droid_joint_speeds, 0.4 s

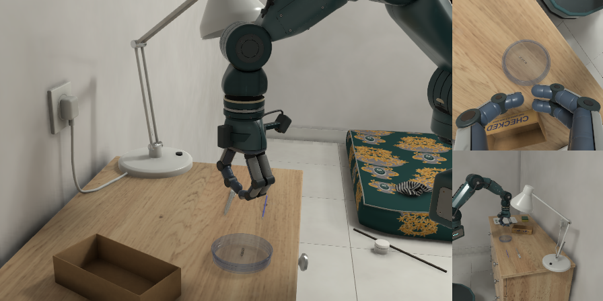R joints -36 -28 33 92 2 56 -120, 325 413 112, -3 0 -100, -100 -6 3, 8, tips 0 -11 108, 10 11 109, -10 11 109. Torso joints 565. Camera -256 875 450, 76 -56 -34, -59 -81 2

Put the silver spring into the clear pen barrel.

[-0.01, 0.01, -0.01, 0.00, 0.00, 0.00, 0.00, 0.92, 0.000, 0.000, 0.000, 0.000, 0.000, 0.000, 0.000, 0.000, 0.000, -0.090]
